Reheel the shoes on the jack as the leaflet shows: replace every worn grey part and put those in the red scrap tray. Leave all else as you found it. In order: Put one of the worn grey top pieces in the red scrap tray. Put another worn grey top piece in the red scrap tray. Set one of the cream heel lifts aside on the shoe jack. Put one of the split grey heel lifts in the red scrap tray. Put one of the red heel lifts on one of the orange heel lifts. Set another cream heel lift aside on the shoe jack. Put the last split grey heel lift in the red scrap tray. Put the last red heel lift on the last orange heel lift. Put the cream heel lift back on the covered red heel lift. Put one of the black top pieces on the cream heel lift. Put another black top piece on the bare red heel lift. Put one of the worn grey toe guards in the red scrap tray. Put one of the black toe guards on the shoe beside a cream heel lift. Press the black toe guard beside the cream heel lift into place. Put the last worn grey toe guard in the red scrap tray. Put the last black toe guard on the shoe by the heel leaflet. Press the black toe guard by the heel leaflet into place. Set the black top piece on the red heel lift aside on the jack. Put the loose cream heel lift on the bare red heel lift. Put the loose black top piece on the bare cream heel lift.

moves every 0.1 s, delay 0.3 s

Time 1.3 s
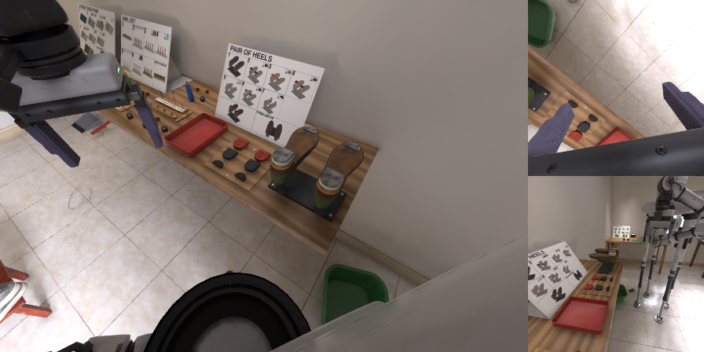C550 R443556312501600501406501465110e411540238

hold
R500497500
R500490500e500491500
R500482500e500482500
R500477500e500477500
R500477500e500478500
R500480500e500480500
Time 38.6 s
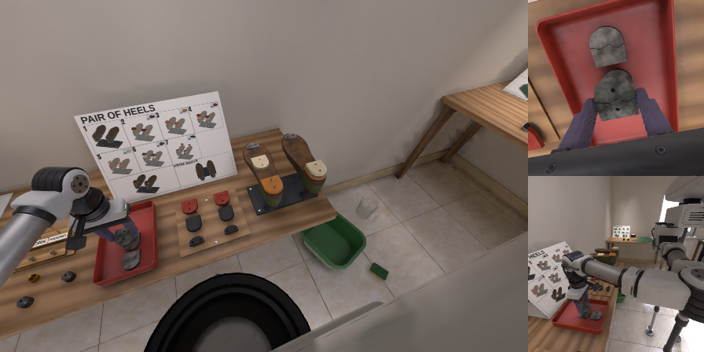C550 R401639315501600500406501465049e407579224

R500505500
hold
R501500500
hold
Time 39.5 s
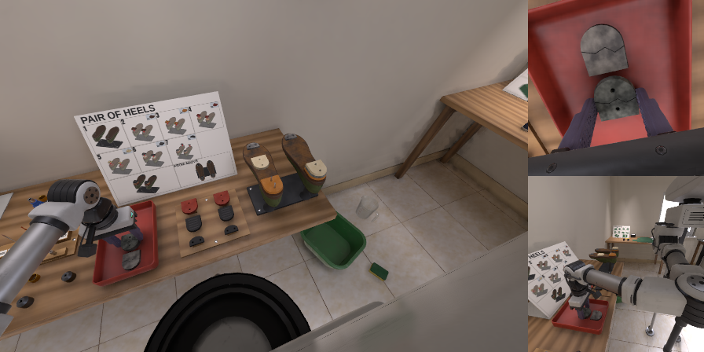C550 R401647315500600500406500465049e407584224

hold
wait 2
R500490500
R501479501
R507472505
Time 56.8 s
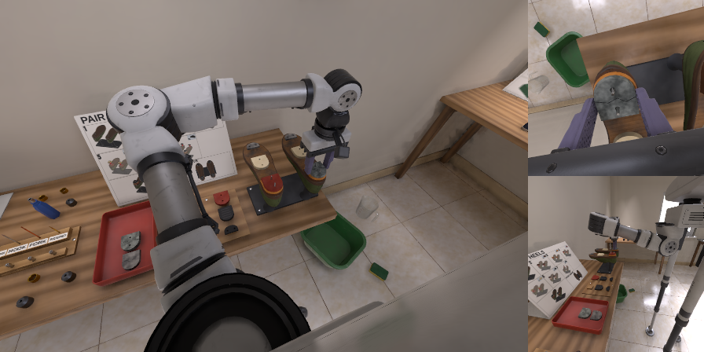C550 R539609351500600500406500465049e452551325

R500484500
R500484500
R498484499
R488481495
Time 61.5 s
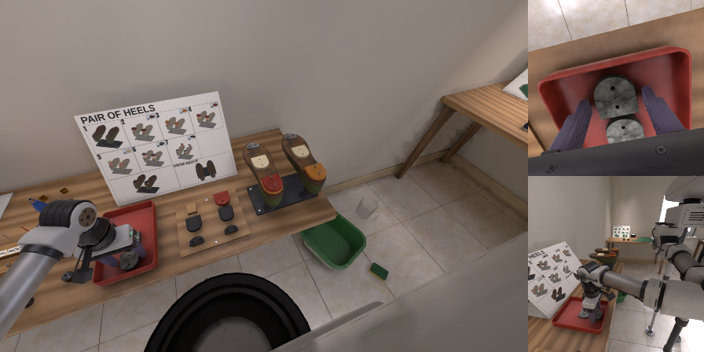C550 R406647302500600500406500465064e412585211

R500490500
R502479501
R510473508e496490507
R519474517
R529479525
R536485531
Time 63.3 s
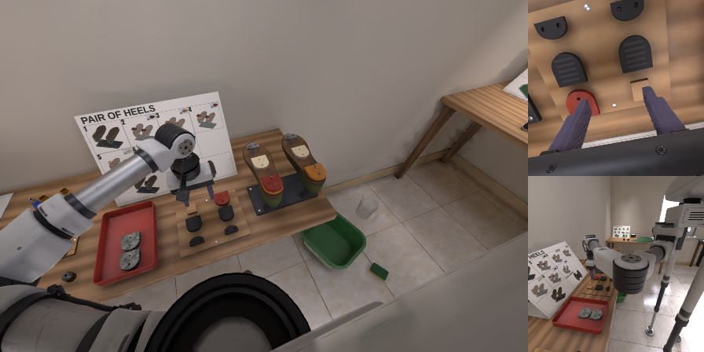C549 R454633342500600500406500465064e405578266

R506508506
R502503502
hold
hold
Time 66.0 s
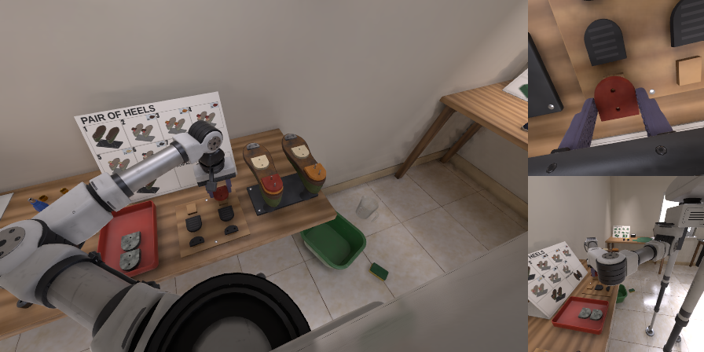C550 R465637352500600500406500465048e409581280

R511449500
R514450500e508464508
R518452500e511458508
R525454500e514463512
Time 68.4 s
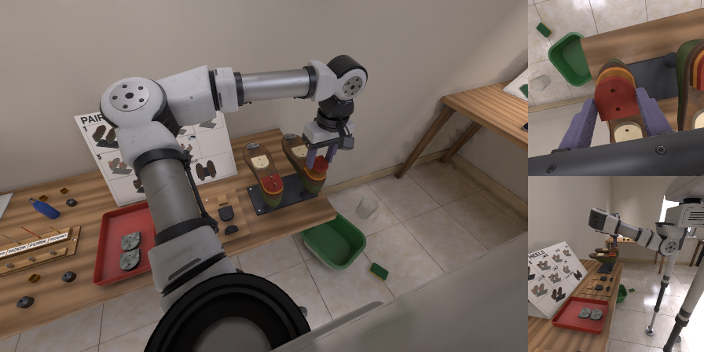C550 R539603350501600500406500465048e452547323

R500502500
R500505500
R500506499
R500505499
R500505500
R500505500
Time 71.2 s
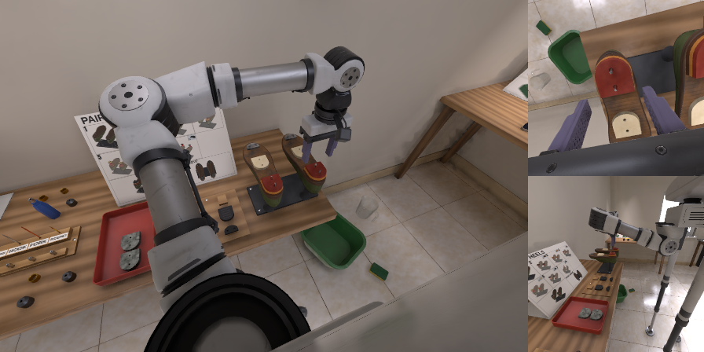C549 R538600354500600500406500465064e452547323

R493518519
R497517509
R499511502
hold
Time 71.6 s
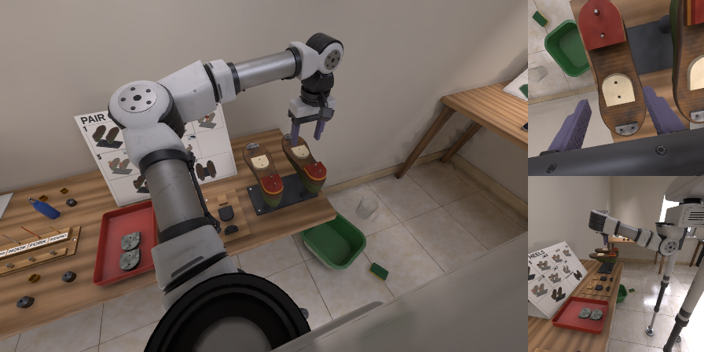C550 R531600371501600499406500465064e453550325

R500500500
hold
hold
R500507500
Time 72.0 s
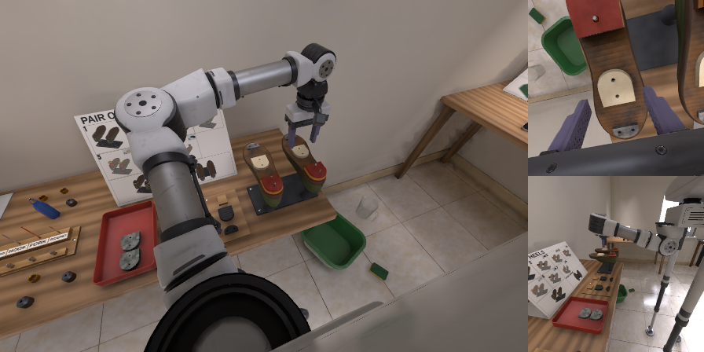C550 R530605374500600500406500465064e453552326

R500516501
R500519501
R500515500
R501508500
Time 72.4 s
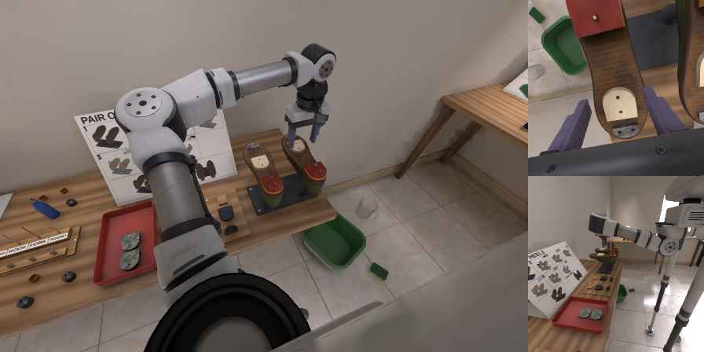C549 R530606374500600500406500465064e453552326

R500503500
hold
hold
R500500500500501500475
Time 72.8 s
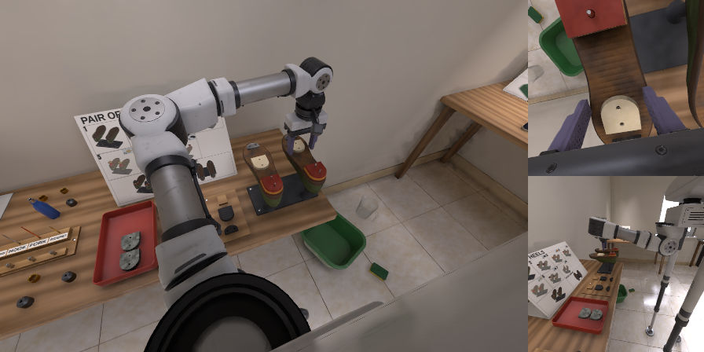C550 R530612374500600500406500465064e453555327

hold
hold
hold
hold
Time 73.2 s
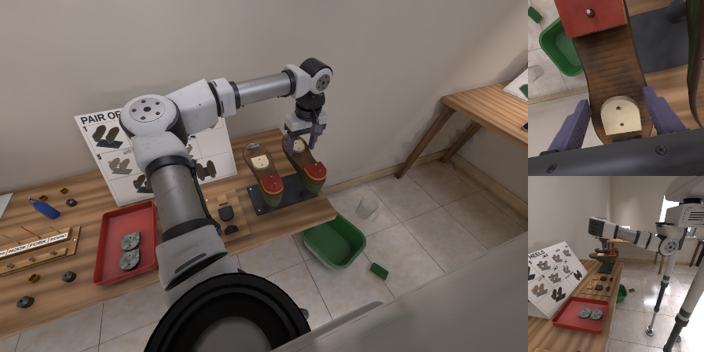C550 R530613374500600500406500466064e453556327

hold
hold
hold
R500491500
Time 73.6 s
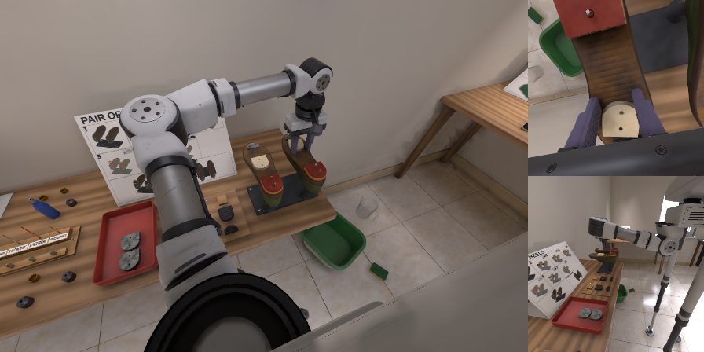C550 R530613374500600500406500466039e453556327

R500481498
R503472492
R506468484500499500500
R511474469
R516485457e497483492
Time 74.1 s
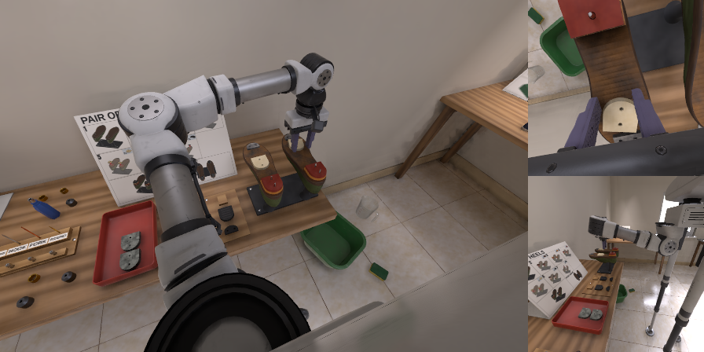C550 R530609374500600500406500466039e453554326

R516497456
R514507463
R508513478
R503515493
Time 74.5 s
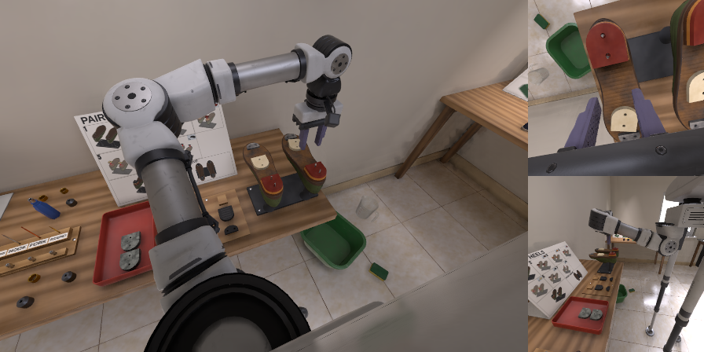C550 R534599364500600500406500465039e453546323

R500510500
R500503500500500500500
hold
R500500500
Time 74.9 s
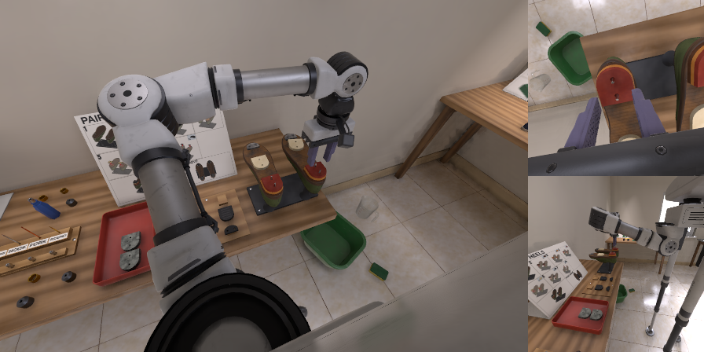C550 R539602351500600500406500465039e452546323

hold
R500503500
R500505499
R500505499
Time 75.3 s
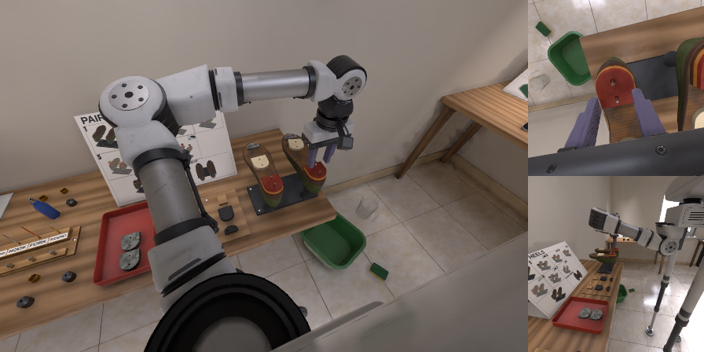C549 R539603351500600500406500465039e452547323

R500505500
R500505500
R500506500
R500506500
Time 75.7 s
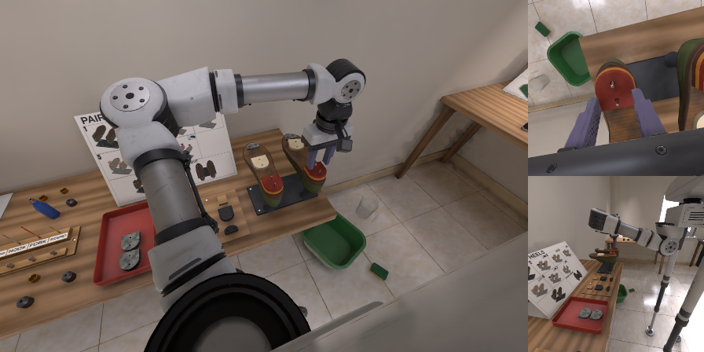C550 R539605351500600500406500465039e452547323

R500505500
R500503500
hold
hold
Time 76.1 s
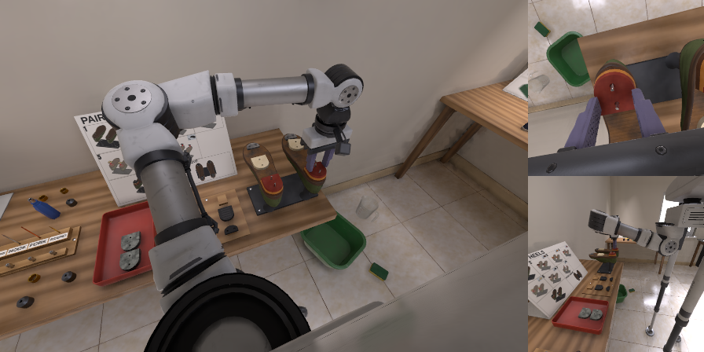C550 R539607351500600500406500465039e452548324

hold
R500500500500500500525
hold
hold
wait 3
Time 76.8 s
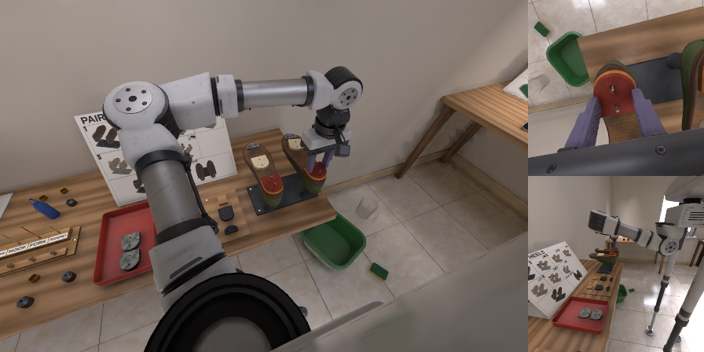C550 R539608351500600500406500465039e452549324

hold
hold
R500487500
R498476501
R486475504
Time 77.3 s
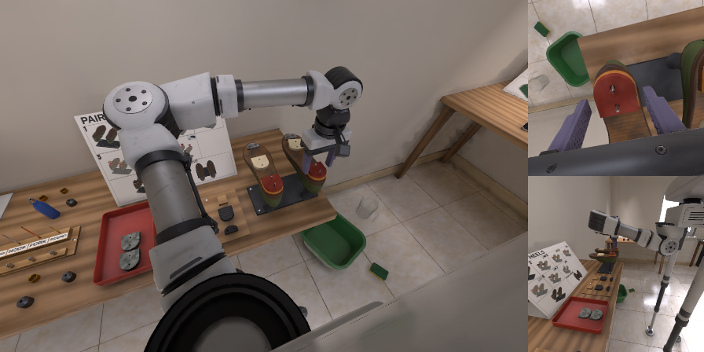C550 R539608351500600500406500465064e452549324

R471481507
R459488511
R452494513
R450500514
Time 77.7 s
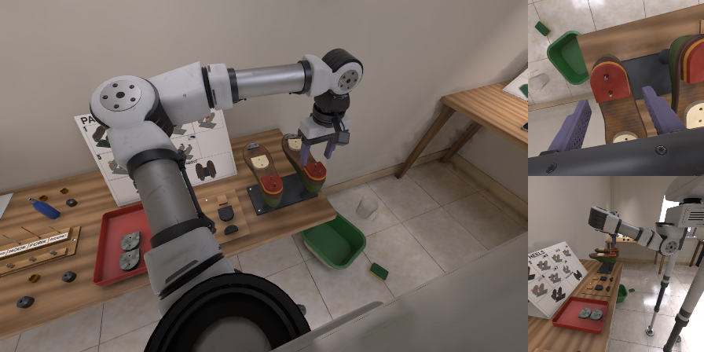C549 R534599352500600500406500465064e450546322

R450505513
R454509512
R460513511
R473516508
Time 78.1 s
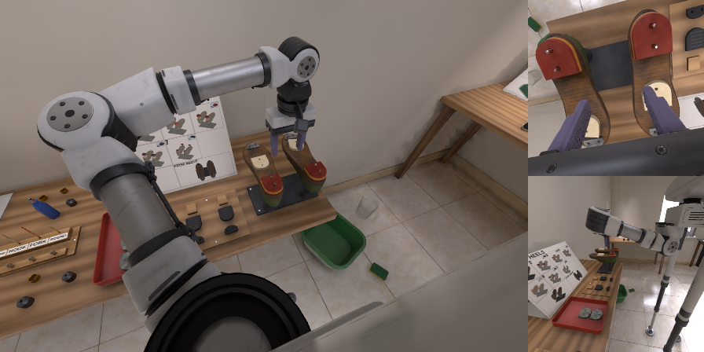C549 R514598358501600500406501465064e437547313

R485516504
R494510501
hold
R500500500
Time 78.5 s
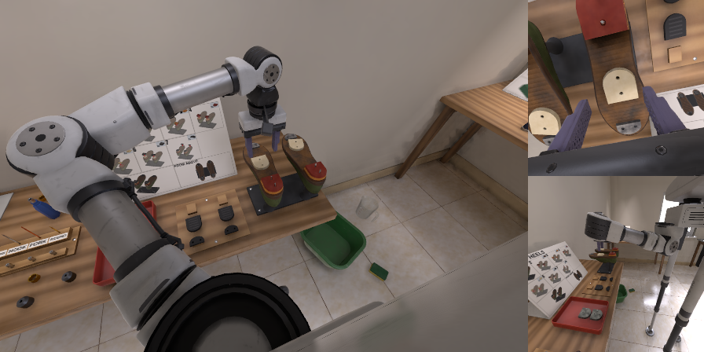C550 R499603362501600500406501465064e428552306

hold
R500501500
R500509500
R501518499
R501518499
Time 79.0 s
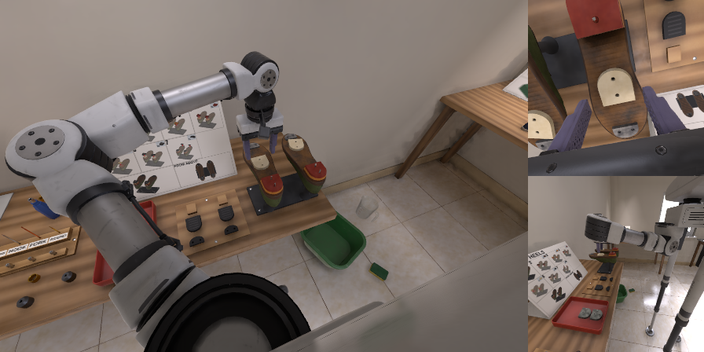C550 R498605362500600500406500465064e427553306

R500514499
R500507499
R500502500
hold
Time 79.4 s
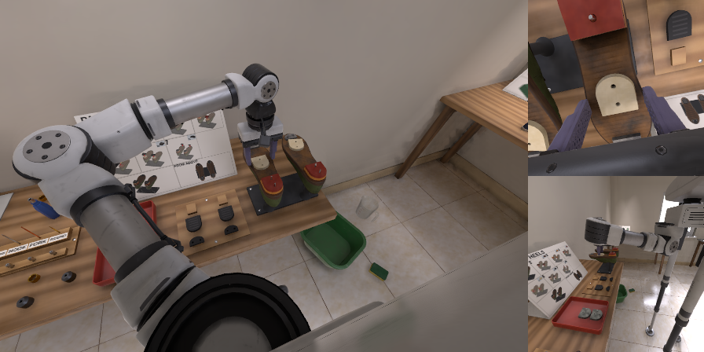C550 R498611362500600500406500465064e427556306

hold
R500500500500500500475
hold
hold
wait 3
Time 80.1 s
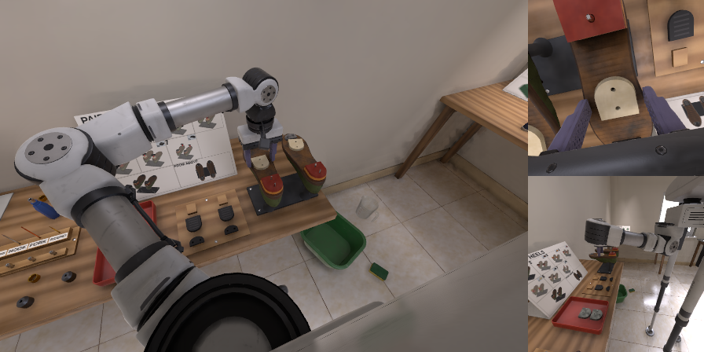C550 R498613362500600500406500465064e426557306

hold
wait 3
R500491500
R501481499
R503472493
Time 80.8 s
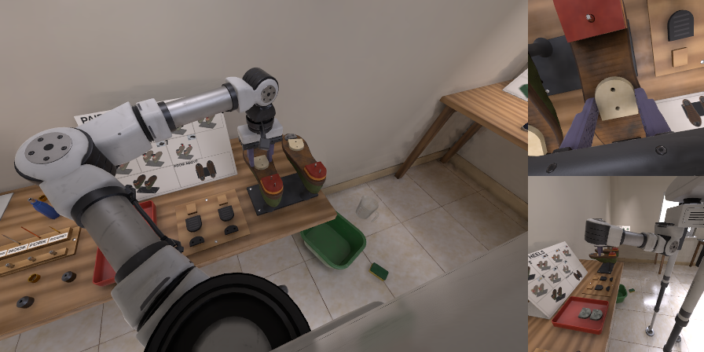C550 R498613362500600500406500465046e426557306

R506468484
R511473470
R515484458
R516497457
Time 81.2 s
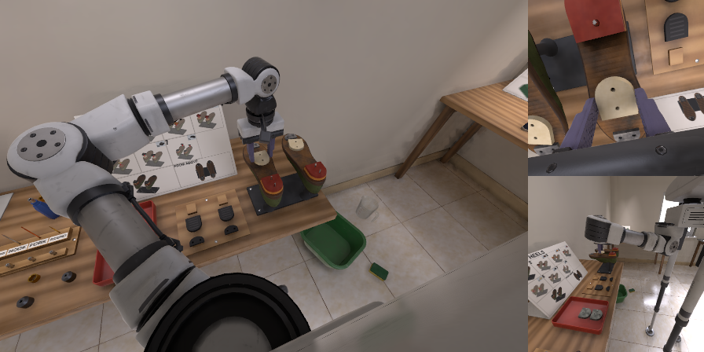C550 R499607361500600500406500465046e427554305

R514507463
R508513478
R503515493
R501510500
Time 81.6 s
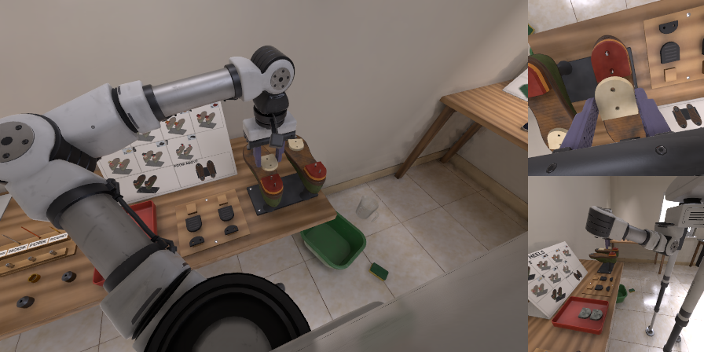C549 R505598345500600501406500465046e425548301

hold
hold
hold
R500501499
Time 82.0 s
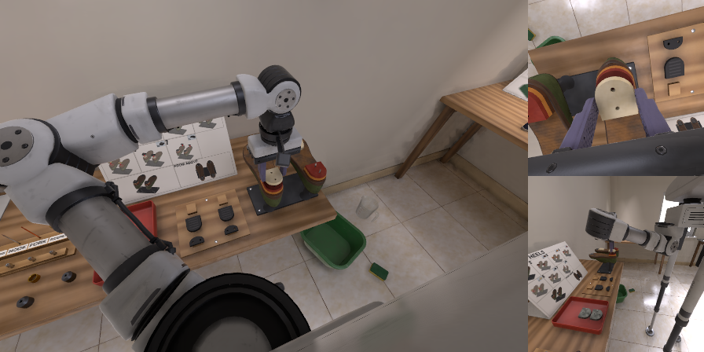C550 R507603339500600500406500465046e425550301

R500503498
R500505498
R500506500
R500505500
R500505500
